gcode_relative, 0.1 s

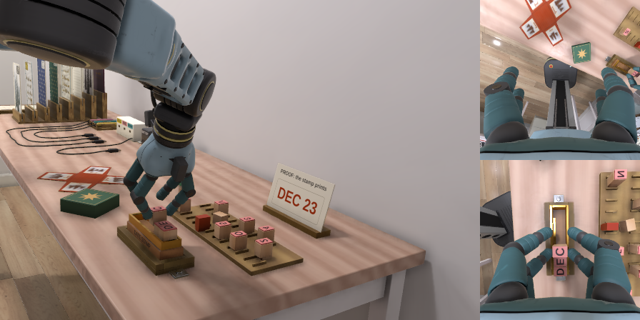R 356 -327 87, 19 39 -90, 90 -43 1, 20, tips 19 -18 131, 19 18 131, -19 19 131, -19 -19 132. L 451 11 328, 0 0 -100, 0 -100 0, 112, tips 19 66 131, 19 -66 131, -19 -66 131, -19 66 131. Camera -208 -823 348, 83 50 -24, 53 -85 6

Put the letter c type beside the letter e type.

T1 G91 G1 X-0.2 Y-0.5 Z-3.3 A0.0 B0.0 C0.0 S20.3
